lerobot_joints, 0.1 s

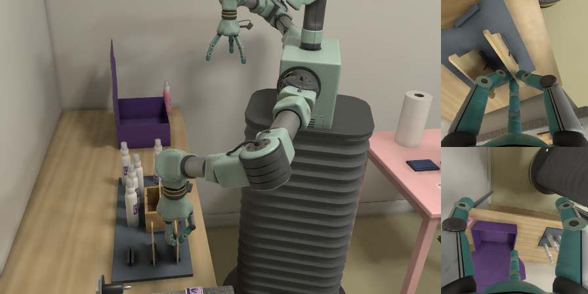R joints 115 70 -85 124 -119 138 96, 342 -341 369, 0 0 -100, 0 100 0, 142, tips 0 -82 147, 71 41 147, -71 41 147. L joints 100 87 -123 117 -124 82 -150, 323 468 95, 0 0 -100, -93 -36 0, 6, tips 0 13 147, 10 -6 147, -7 -5 147. Torso joints 419. Base. Camera 32 1379 905, 16 -86 -48, -98 -20 3
{"right_j1.pos": 114.6, "right_j2.pos": 69.9, "right_j3.pos": -85.2, "right_j4.pos": 124.2, "right_j5.pos": -118.8, "right_j6.pos": 137.8, "right_j7.pos": 96.1, "right_grip.pos": 100, "right_thumb_x.pos": 0.0, "right_thumb_y.pos": -81.8, "right_thumb_z.pos": 146.7, "right_index_x.pos": 70.7, "right_index_y.pos": 40.8, "right_index_z.pos": 146.7, "right_middle_x.pos": -70.7, "right_middle_y.pos": 40.8, "right_middle_z.pos": 146.7, "left_j1.pos": 99.6, "left_j2.pos": 87.1, "left_j3.pos": -122.6, "left_j4.pos": 117.5, "left_j5.pos": -124.2, "left_j6.pos": 82.0, "left_j7.pos": -150.1, "left_grip.pos": 4, "left_thumb_x.pos": 0.0, "left_thumb_y.pos": 13.2, "left_thumb_z.pos": 147.1, "left_index_x.pos": 9.6, "left_index_y.pos": -5.7, "left_index_z.pos": 146.9, "left_middle_x.pos": -7.2, "left_middle_y.pos": -4.9, "left_middle_z.pos": 147.2, "t1.pos": 419.2, "forward.pos": 0.0, "left.pos": 0.0, "turn_left.pos": 0.0}

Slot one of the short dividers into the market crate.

{"right_j1.pos": 114.6, "right_j2.pos": 69.9, "right_j3.pos": -85.2, "right_j4.pos": 124.2, "right_j5.pos": -118.8, "right_j6.pos": 137.8, "right_j7.pos": 96.1, "right_grip.pos": 100, "right_thumb_x.pos": 0.0, "right_thumb_y.pos": -81.8, "right_thumb_z.pos": 146.7, "right_index_x.pos": 70.7, "right_index_y.pos": 40.8, "right_index_z.pos": 146.8, "right_middle_x.pos": -70.7, "right_middle_y.pos": 40.8, "right_middle_z.pos": 146.8, "left_j1.pos": 99.6, "left_j2.pos": 87.2, "left_j3.pos": -122.6, "left_j4.pos": 117.5, "left_j5.pos": -124.2, "left_j6.pos": 82.0, "left_j7.pos": -150.0, "left_grip.pos": 0, "left_thumb_x.pos": 0.0, "left_thumb_y.pos": 0.2, "left_thumb_z.pos": 140.0, "left_index_x.pos": -6.0, "left_index_y.pos": 3.8, "left_index_z.pos": 136.4, "left_middle_x.pos": 7.3, "left_middle_y.pos": 4.1, "left_middle_z.pos": 136.2, "t1.pos": 419.2, "forward.pos": 0.0, "left.pos": -0.1, "turn_left.pos": 0.0}
